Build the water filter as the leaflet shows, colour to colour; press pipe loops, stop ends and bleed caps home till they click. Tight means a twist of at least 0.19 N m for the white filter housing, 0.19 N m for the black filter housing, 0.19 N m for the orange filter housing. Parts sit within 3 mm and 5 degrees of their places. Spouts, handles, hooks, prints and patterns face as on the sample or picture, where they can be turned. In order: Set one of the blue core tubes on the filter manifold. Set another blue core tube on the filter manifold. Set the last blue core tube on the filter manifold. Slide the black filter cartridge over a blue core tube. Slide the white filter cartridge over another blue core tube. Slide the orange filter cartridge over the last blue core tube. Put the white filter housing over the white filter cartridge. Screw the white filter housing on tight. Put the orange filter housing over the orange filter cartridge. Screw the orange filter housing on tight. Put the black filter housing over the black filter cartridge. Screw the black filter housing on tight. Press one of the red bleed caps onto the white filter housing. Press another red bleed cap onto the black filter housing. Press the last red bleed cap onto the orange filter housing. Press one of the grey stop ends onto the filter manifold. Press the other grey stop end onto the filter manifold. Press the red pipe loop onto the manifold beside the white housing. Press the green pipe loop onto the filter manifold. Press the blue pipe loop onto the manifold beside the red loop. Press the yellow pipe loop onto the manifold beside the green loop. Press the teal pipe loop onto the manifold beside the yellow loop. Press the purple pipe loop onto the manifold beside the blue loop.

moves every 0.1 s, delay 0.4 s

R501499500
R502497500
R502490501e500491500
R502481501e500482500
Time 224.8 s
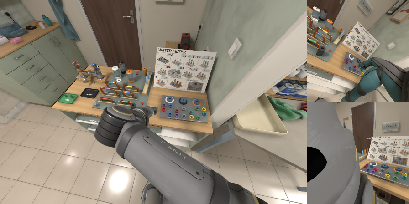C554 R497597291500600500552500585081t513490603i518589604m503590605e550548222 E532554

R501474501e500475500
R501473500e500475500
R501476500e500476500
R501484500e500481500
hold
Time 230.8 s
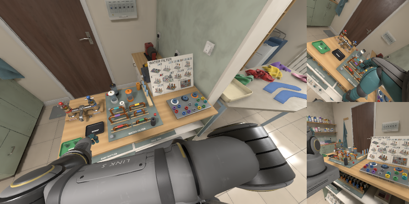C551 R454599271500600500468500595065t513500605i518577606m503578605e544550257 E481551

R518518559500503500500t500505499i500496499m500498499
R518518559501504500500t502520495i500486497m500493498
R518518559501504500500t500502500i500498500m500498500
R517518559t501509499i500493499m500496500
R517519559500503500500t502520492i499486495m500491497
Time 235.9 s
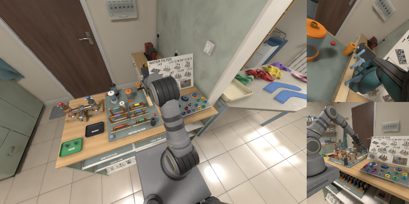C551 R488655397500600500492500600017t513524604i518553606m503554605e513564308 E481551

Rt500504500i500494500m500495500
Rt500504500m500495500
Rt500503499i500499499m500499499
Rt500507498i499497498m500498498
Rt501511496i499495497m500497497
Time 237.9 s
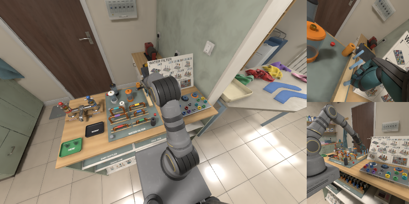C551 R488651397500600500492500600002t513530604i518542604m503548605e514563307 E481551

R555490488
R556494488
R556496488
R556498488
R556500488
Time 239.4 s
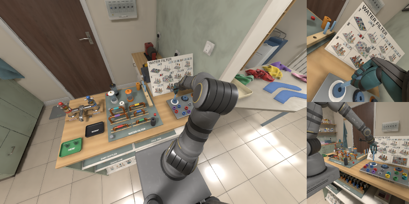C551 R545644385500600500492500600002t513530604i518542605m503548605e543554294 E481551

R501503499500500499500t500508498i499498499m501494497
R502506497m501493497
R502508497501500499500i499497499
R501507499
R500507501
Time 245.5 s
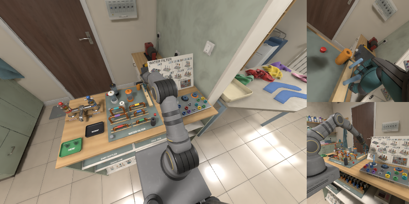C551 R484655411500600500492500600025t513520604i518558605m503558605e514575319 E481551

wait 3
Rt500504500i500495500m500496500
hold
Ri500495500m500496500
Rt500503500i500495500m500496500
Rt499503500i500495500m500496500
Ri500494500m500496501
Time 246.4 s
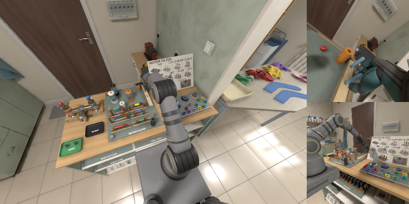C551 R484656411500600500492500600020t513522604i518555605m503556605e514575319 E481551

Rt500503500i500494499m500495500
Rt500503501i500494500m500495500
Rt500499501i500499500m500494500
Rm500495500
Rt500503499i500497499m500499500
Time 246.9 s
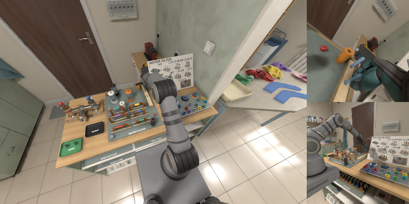C551 R484656411500600500492500600010t512526604i518548606m503550606e514575319 E481551

Rt501508498i499494498m500500499
hold
Ri499494498
hold
hold
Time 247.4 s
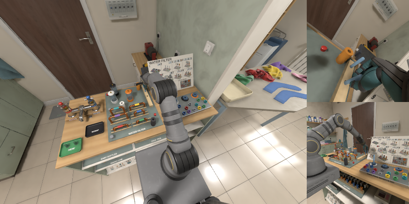C551 R484656411500600500492500600006t512526605i518546606m503545605e514575319 E481551

Rt501507498
R500499500
Ri500493498
Rm500499500
hold
R501498500t502507498
R501491500i499493497
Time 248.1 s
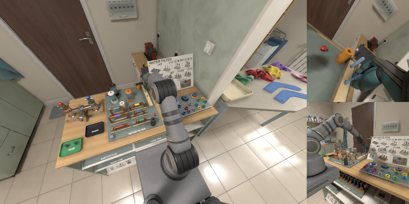C551 R484656411500600500492500600005t512527604i518546606m503545605e514575319 E481551

R501480500
R501466500t502508498
R503452500i499493497
R507443499
R514440497t503508498i499492497
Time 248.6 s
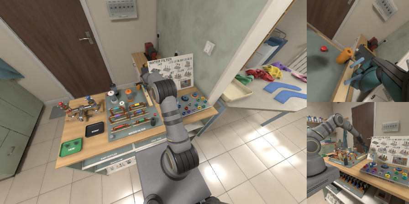C551 R484655411500600500492500600005t512528604i519545606m503544605e514574318 E481551

R523444495
R534449493t503509498
R544459490m500499499
R553471488i498491497
R558484487
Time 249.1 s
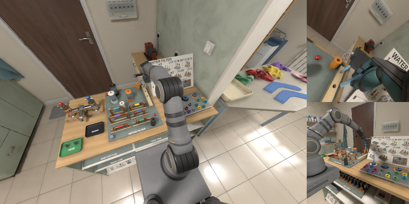C551 R486634411500600500492500600004t512528604i519546606m503544605e518567314 E481551

R561495488t503509497i498490496
R561504487
R560511487t503510497
R559515487
R558519488
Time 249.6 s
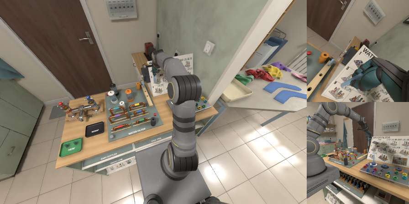C551 R507617407500600501492499600004t512528605i518546606m503544604e528559305 E481551

R558523488t503511497
R556526488
R555528488i499490496
R554530488
R550531489e529510502
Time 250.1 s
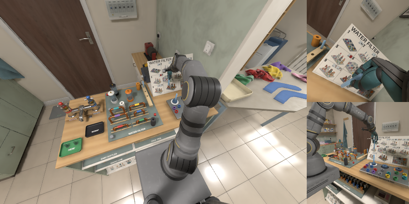C551 R537623401500600500491499600004t512528604i518546606m503543604e539556299 E481551

R545532490
R536529492
R526525495
R515518497
R507510499
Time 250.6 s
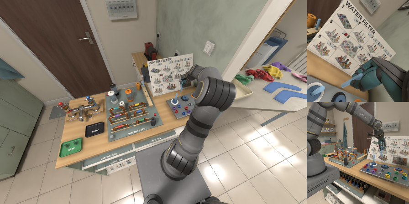C551 R559635396500600500492500600004t512528604i517546606m503543604e549558299 E481551

hold
hold
hold
R499503500501500502500
R498507501502500504500
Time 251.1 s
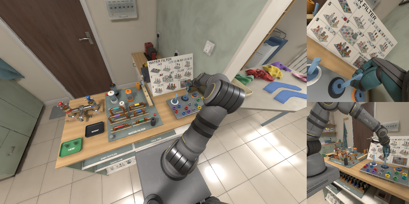C551 R571645393500600500491500600004t512528604i517546606m503543604e557562301 E481551

R499509500
R499508501
R499507500
R499506501
R500506500
R500505500
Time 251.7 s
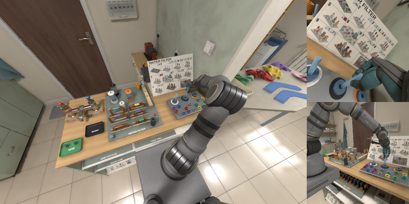C551 R570648394496600502492498600004t512528604i517546606m503543604e559564301 E481551

hold
hold
R500502501
hold
hold
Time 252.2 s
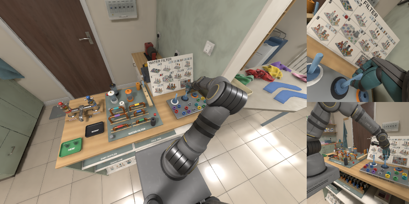C551 R570650394496600502492498600004t512528604i517546606m503543604e560564302 E481551

R500503500t502513496i500487495
R500504500t502517494i500485493m500498499
R500505500i499485493
R500507500t503517494m501497499
R499508501t503513495i495493498
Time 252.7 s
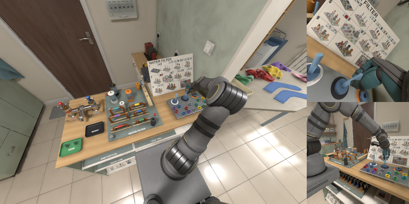C551 R570650394496600502492498600004t512528604i517546606m503543604e560565302 E481551

R499509500i496495498
R498510500i496493497
R498509501
hold
R498508500
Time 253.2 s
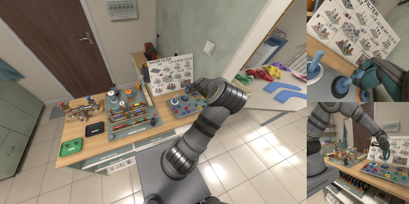C551 R571652394497600502492497600000t511535602i521541605m503545605e561565302 E481551

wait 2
Rt503513494i496487494m501493497
Rt504519491i496483492m501491496
R498509501
R498509501t504519490i496484492
R498510501t505519490m502490496
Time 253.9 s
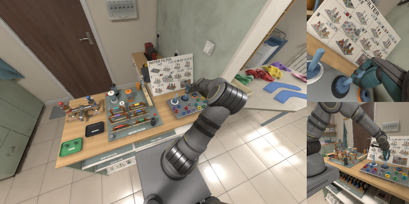C551 R571653394497600503492497600000t511536602i520542605m503545605e561566303 E481551

R499511501t505519490i497483491
hold
R499512501
hold
hold
R499510500
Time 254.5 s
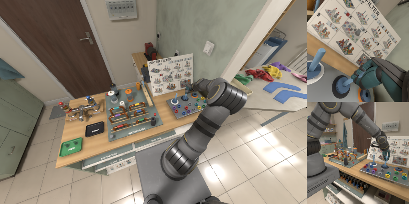C551 R571653394497600503492497600000t510538601i519541605m502545605e562566303 E481551

R499509499
R499508498
R499507497
hold
Ri499491495m501490495
R497503500
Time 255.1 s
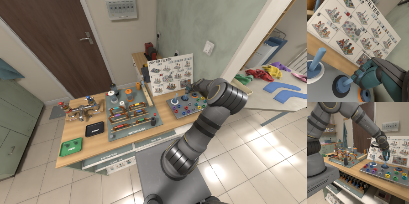C551 R571654394497600503492497600000t510539601i517536603m503545605e562566303 E481551

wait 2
Rm500504500
Rm500507500
Rm501507500
Rm501507499
Rt506514493m501507499
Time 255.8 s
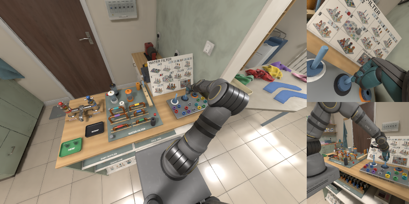C551 R571654392497600503492497600000t509541600i517534602m502545605e562566302 E481551

Rm501507499
Rm500509501
Rm499512503
Rm498514504
Rm497514503
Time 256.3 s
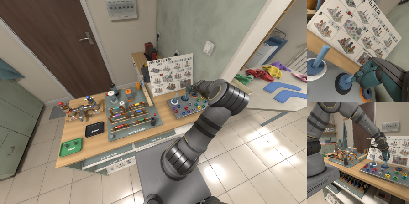C551 R571655392497600502492497600000t509544599i517533602m503550602e562565302 E481551

Rm497510502
Rm500498501
Rm501493500
Rt505510495i499495497m501494499
R498500504t501503499i500498498m500502499
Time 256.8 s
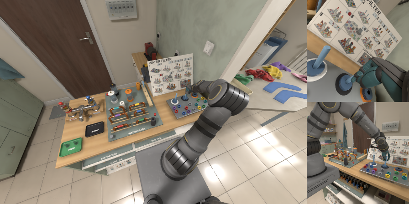C551 R570655392497600503492497600000t509544599i517532601m500567606e562566302 E481551

R496499506t499499501i501501499m499507500
R495499506t500498501i501503499m499508500
R496499505t501499500i501504500m499506500
Rt502499500i501504501m499504500
Rt503493501i500509502m500506500
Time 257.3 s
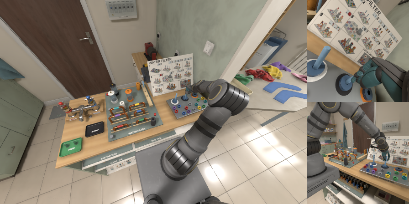C551 R570655392496600503491497600000t508543599i517532601m500563606e562566302 E481551

Rt506480503i501524504m502508500
Rt507476503i499528503m503505499
Rt505482503i500521503m503501500
Rt502489502i500512501m503489500
Rt500490501i500511501m502495500
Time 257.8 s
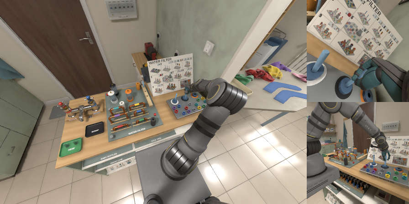C551 R569654393496600502492498600013t508533602i518542602m500574606e561565302 E481551

Rt500487500i500514501m501502500
Rt500484500i500517501m500512500
Rt500482499i500515501m500517500
Rt500485498i500512499m500514500
Ri500508498m500509499
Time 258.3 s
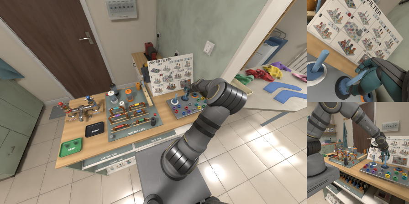C551 R569654393496600502492498600049t513509605i518570605m504571606e561565302 E481551

Ri500504499
hold
Rt500503501i500497501m500497500
R501498503t500505501i500495501m500495500
R502496505t500504501m500494500
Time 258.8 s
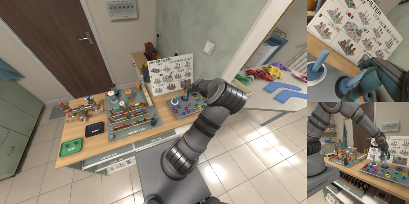C551 R569654393496600502492498600081t513490603i518588605m503590605e561565302 E481551

R502495506t500505501i500496500m500495500
R502495506t500506500i500497499m500495500
Ri500496499m500495500
R501498502t500504500i500496500m500495500
Rt500504500i500494500m500495500
Rt500505500i500494500m500495500
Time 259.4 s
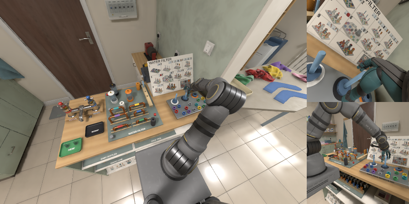C551 R569653394496600502492498600076t513494604i518582606m503584605e561566303 E481551

Ri500495500m500495500
Rt500504500i500494500m500495500
Rt500504500i500494500m500495500
Rt500505500i500495500m500495500
Ri500495500m500495500
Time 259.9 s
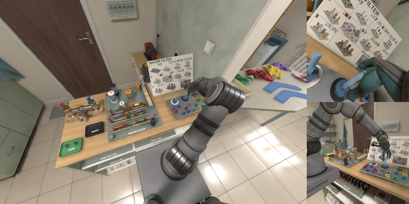C551 R570652395496600502492498600059t513503605i518574605m504576605e561566303 E481551

Rt500504500i500495500m500495500
Rt500504500i500495500m500495500
Rt500504500i500495500m500495500
Rt500504500i500495500m500495500
Rt500504500i500496500m500495500
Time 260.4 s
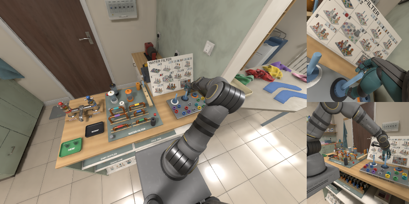C551 R570652395496600502492498600047t513508605i518567605m504569605e561566303 E481551

R500500499t500505500i500496500m500495500
R500500497t500505500i500496500m500495500
R500501495t500505500i500496500m500495500
R500501494t500505500i500495500m500495500
R500501494t500505500i500495500m500495500
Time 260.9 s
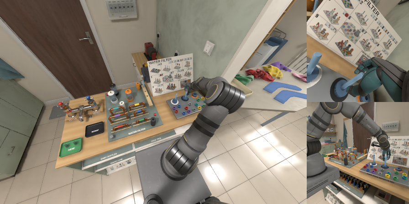C551 R570652395496600502492498600035t513513605i518560605m504562605e561566303 E481551

R500502497t500505500i500495500m500495500
R500503498t500505500i500501500m500495500
R501504500t500505500i500502500m500495500
R501503500t500505500m500497500
Rt500505500m500501500
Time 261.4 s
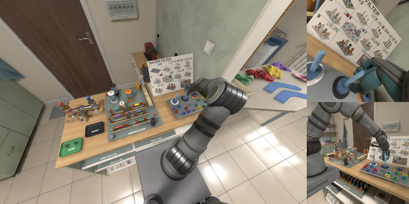C551 R570653393496600502492498600020t513521605i518553605m504553605e561565302 E481551

Rt500505500
R499500500t500505500
Rt500505500
Rt500505500
Rt500502500i500499500m500499500
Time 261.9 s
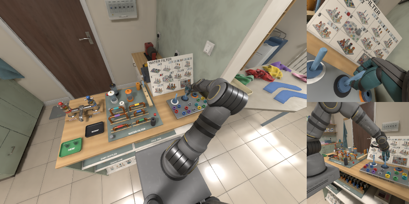C551 R570654393496600502492498600012t513527605i518554605m504549605e562566302 E481551

Rt500505498i500496499m500498499
Rt501509496i500493498m500496498
Rt500507497i500495499m500497499
R500501500t500508497i500496499m500497499
R500502499t501509496i499495498m500497499
